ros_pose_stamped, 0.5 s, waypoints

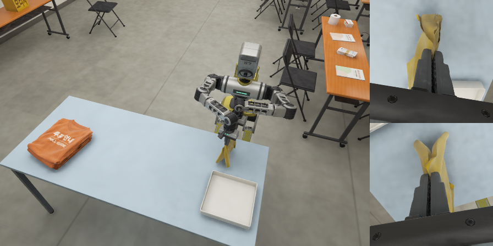R 521 -6 226, 2 2 -100, -19 -98 -2, 2. L 390 18 224, 1 2 -100, 19 98 3, 3. Base. Camera 1537 54 1430, -66 -22 -72, -32 95 1
right_pose: {position: {x: 0.5206, y: -0.0060, z: 0.2255}, orientation: {x: -0.996, y: 0.093, z: -0.006, w: 0.012}}
right_gripper: {position: 0.0018}
left_pose: {position: {x: 0.3899, y: 0.0180, z: 0.2244}, orientation: {x: 0.095, y: 0.995, z: 0.012, w: 0.006}}
left_gripper: {position: 0.0028}
base: {forward: 0.0000, left: 0.0000, turn_left: 0.000}

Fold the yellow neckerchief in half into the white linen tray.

right_pose: {position: {x: 0.5131, y: -0.0211, z: 0.2389}, orientation: {x: -0.962, y: 0.271, z: -0.013, w: 0.034}}
right_gripper: {position: 0.0000}
left_pose: {position: {x: 0.4010, y: 0.0490, z: 0.2382}, orientation: {x: 0.271, y: 0.962, z: 0.035, w: 0.018}}
left_gripper: {position: 0.0015}
base: {forward: 0.0003, left: 0.0001, turn_left: 0.000}
